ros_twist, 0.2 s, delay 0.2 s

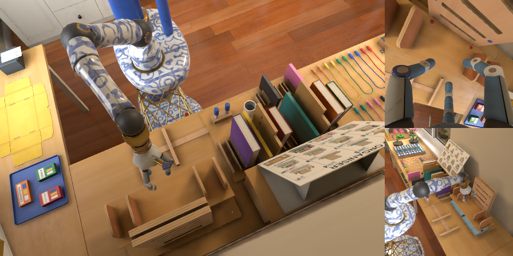R 648 -143 279, 38 -4 -92, 1 -100 5, 62, tips 0 -39 147, 34 20 147, -34 19 147. Base. Camera 927 -50 1129, -42 9 -90, 39 92 -9

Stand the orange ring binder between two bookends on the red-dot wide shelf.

twist: {linear: {x: 0.000, y: 0.000, z: 0.000}, angular: {x: 0.00, y: 0.00, z: 0.00}}
gripper: {position: 0.062}
thumb: {thumb_x: 0.000, thumb_y: 0.000, thumb_z: 0.000}
index: {index_x: 0.000, index_y: 0.000, index_z: 0.000}
middle: {middle_x: 0.000, middle_y: 0.000, middle_z: 0.000}
cmd_vel: {linear: {x: -0.002, y: 0.206}, angular: {z: 0.00}}
